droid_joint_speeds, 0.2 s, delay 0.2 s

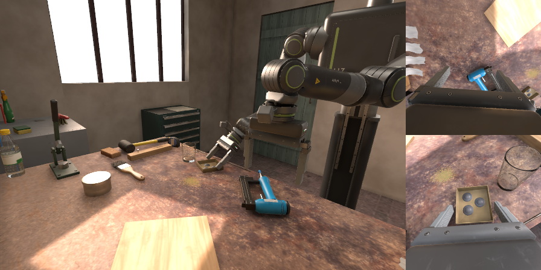R joints -24 23 109 -7 -47 43, 371 -439 27, 62 -34 -71, -48 -88 1, 98. L joints 63 -22 38 -4 -98 32, 605 -95 186, 0 0 -100, 0 -100 0, 110. Torso joints 711. Camera 1040 62 398, -73 -62 -29, -65 76 2

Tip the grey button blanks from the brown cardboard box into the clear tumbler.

[0.01, -0.01, -0.01, -0.01, 0.00, -0.01, 0.17, 0.00, 0.00, -0.01, 0.00, 0.00, 0.00, 0.00, 0.000]
